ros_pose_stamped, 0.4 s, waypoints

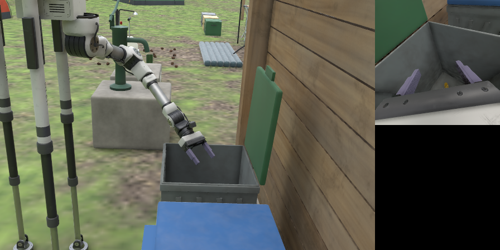R 737 2 637, 57 -59 -57, -72 -70 0, 88. Camera 599 -1521 1386, 4 93 -37, 100 -2 4
pose: {position: {x: 0.7374, y: 0.0016, z: 0.6365}, orientation: {x: 0.816, y: -0.345, z: 0.427, w: 0.180}}
gripper: {position: 0.0879}

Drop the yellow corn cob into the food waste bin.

pose: {position: {x: 0.7187, y: 0.0217, z: 0.7213}, orientation: {x: 0.816, y: -0.345, z: 0.427, w: 0.180}}
